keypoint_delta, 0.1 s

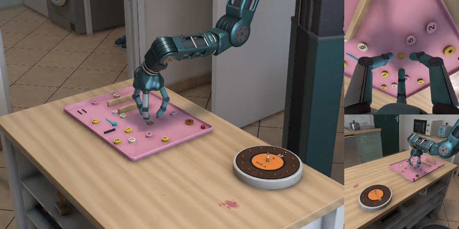R -86 820 1643, 0 100 0, 76 0 -65, 43, tips 0 -30 153, 26 15 153, -26 15 153. Base. Camera 860, -1 45 89, 100 2 0

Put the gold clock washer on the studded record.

R499507499493500508508500493t500495488i503502485m497502485 B500500500
